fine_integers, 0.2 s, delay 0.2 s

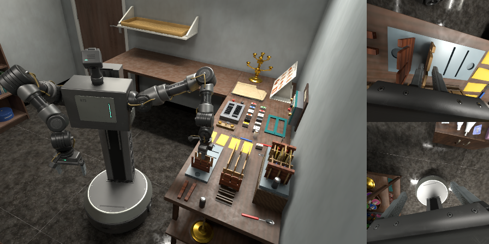R 455 -35 161, 0 0 -100, 0 -100 0, 110. L 206 633 95, -11 6 -99, -92 37 13, 22. Base. Camera 1221 489 1063, -81 0 -58, -4 100 6
45505,-3540,16127,31412,4,1,11000,20608,63291,9512,17256,-25483,-1758,2202,0,0,0

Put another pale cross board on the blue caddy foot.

45521,-3548,16118,31416,2,-1,11000,23312,67146,13008,17334,-25618,-1300,3002,3,-1,-3
